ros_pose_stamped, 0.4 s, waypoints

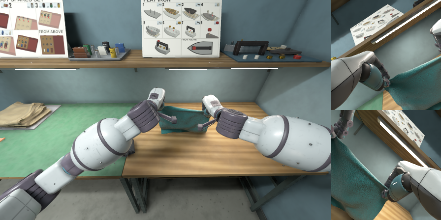R 758 -216 992, 57 -10 -82, 82 8 57, 2, tips 21 43 154, 25 66 155, 5 64 156. L 758 24 1034, 60 -6 -80, -79 8 -60, 0, tips 21 -47 154, 29 -68 156, 5 -66 155. Base. Head 0 37. Camera 223 0 1402, 80 0 -60, 0 -100 0
right_pose: {position: {x: 0.7576, y: -0.2162, z: 0.9916}, orientation: {x: 0.658, y: 0.689, z: 0.170, w: 0.251}}
right_gripper: {position: 0.0017}
right_thumb: {thumb_x: 0.0208, thumb_y: 0.0427, thumb_z: 0.1542}
right_index: {index_x: 0.0249, index_y: 0.0661, index_z: 0.1554}
right_middle: {middle_x: 0.0053, middle_y: 0.0636, middle_z: 0.1557}
left_pose: {position: {x: 0.7579, y: 0.0244, z: 1.0339}, orientation: {x: -0.635, y: 0.704, z: -0.236, w: 0.211}}
left_gripper: {position: 0.0001}
left_thumb: {thumb_x: 0.0213, thumb_y: -0.0467, thumb_z: 0.1537}
left_index: {index_x: 0.0290, index_y: -0.0679, index_z: 0.1556}
left_middle: {middle_x: 0.0054, middle_y: -0.0665, middle_z: 0.1550}
base: {forward: 0.0000, left: 0.0000, turn_left: 0.000}
head: {pan: 0.000, tilt: 0.648}

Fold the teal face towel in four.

right_pose: {position: {x: 0.7176, y: -0.2162, z: 0.9516}, orientation: {x: 0.663, y: 0.699, z: 0.141, w: 0.226}}
right_gripper: {position: 0.0000}
right_thumb: {thumb_x: 0.0242, thumb_y: 0.0716, thumb_z: 0.1438}
right_index: {index_x: 0.0283, index_y: 0.0461, index_z: 0.1476}
right_middle: {middle_x: 0.0065, middle_y: 0.0537, middle_z: 0.1508}
left_pose: {position: {x: 0.7179, y: 0.0244, z: 0.9939}, orientation: {x: -0.642, y: 0.715, z: -0.205, w: 0.186}}
left_gripper: {position: 0.0000}
left_thumb: {thumb_x: 0.0238, thumb_y: -0.0728, thumb_z: 0.1438}
left_index: {index_x: 0.0293, index_y: -0.0493, index_z: 0.1485}
left_middle: {middle_x: 0.0063, middle_y: -0.0576, middle_z: 0.1506}
base: {forward: 0.0001, left: -0.0001, turn_left: 0.000}
